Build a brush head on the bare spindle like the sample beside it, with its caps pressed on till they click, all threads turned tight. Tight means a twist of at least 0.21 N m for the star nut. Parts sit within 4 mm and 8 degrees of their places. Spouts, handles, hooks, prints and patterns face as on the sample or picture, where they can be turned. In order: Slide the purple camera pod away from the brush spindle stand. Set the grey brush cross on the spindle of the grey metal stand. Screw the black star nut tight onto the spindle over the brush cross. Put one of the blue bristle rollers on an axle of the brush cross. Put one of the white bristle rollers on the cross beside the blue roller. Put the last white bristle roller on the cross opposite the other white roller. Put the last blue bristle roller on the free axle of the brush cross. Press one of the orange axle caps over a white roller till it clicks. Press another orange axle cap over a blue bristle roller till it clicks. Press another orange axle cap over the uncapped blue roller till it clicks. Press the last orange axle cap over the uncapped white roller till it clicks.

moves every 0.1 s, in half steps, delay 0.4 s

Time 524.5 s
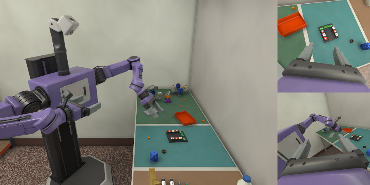C523 R444589439549507587586512450094e334591381 L527638488559576472456501410066e490581586

L473506330498538500500
L475512336500536500500
L476518347500534500500
L481528373498528500500
L485536401498522500500
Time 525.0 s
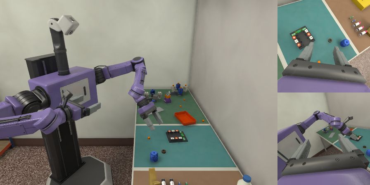C523 R444589439549507587586512450094e334591381 L522639457550577459436500423066e497578561

L491540439498514500500
L497534466
L501524486498504500500
hold
hold
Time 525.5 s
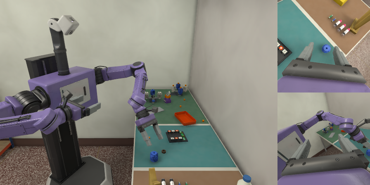C523 R444589438549507587586512450094e334591381 L518643430540577451422501438066e497582539

hold
hold
L500516500
L502532498
L502548498
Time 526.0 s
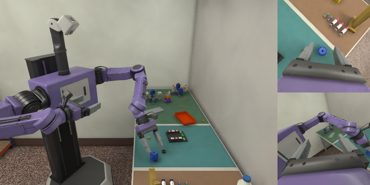C523 R444589439549507587586512450094e334591381 L517647426538577449420500440066e497585535

L502554498
L500548500
L500538500
L498524500
L500512500
hold
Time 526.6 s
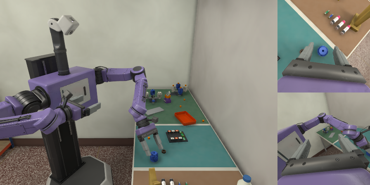C523 R444589439549507587586512450094e334591381 L517652425538577448420500440066e497588534

hold
L500500500500500500460
L500500500500500500460
L500500500500500500460
L500500500500500500462
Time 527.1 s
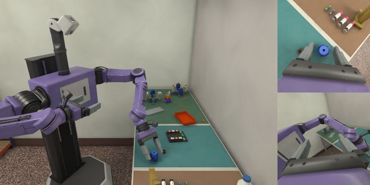C523 R444589439549507587586512450094e334591381 L517658425538577448420500440066e497591534

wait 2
L500482500
L500462504
L504432522500494500500
L510412549500488500500
L520410587500478500500
